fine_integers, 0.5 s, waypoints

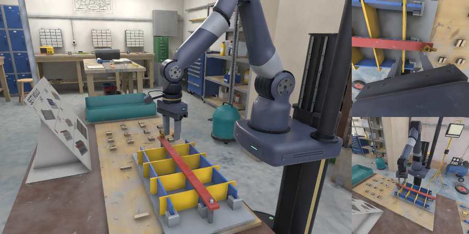R 462 4 105, 0 0 -100, 43 -90 0, 46. Base. Camera 664 752 434, -26 -91 -32, -96 28 1
46196,433,10535,30637,6932,-10,4609,0,0,0

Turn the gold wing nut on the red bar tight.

49912,-850,10489,30668,6961,36,4582,-8,13,2
